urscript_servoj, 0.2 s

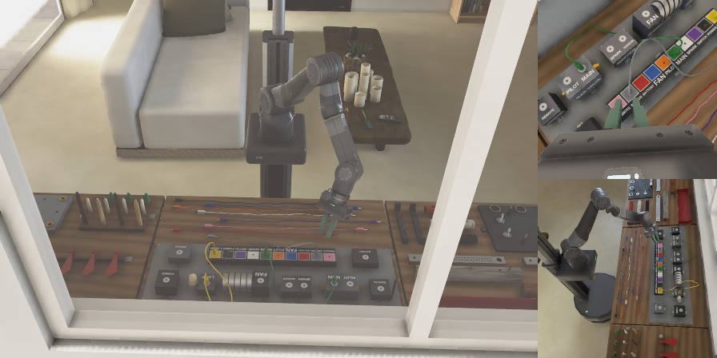R joints -30 56 80 -43 41 101, 672 179 131, 39 -30 -87, -62 -79 0, 19. Torso joints 524. Base. Camera 1991 12 1422, -78 -2 -63, -3 100 0
servoj([-0.5184, 0.9745, 1.3884, -0.7586, 0.7179, 1.7547])
rq_move(212)
set_torso([0.524])
set_base([0.000, 0.000, 0.0000])

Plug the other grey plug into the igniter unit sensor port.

servoj([-0.4918, 0.9020, 1.3739, -0.5682, 0.7159, 1.4340])
set_base([0.000, 0.000, 0.0002])
